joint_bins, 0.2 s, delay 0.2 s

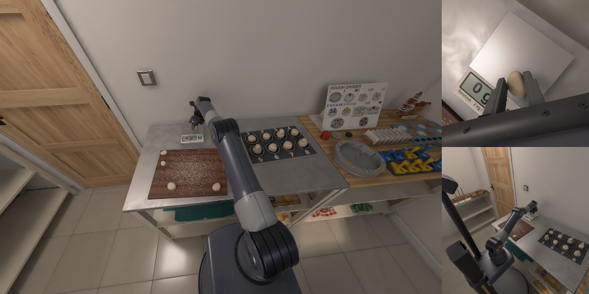R joints -9 78 19 17 64 -45, 795 178 67, 28 31 -91, 75 -66 0, 28. Torso joints 543. Base. Head -10 48. Camera 20 140 707, 66 -12 -75, -18 -98 0

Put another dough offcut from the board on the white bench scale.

128 129 130 128 126 127 63 128 128 128 128 128 128
